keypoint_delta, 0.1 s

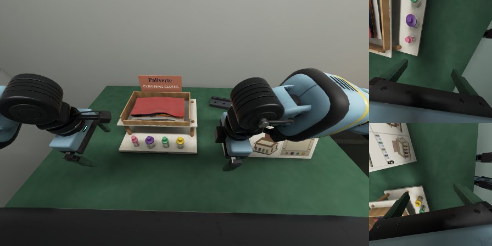R 126 347 202, 1 99 14, -1 14 -99, 110. L -277 346 215, 0 99 14, -2 14 -99, 110. Base. Camera 1371, 0 74 67, 100 0 0

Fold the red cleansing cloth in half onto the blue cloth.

done
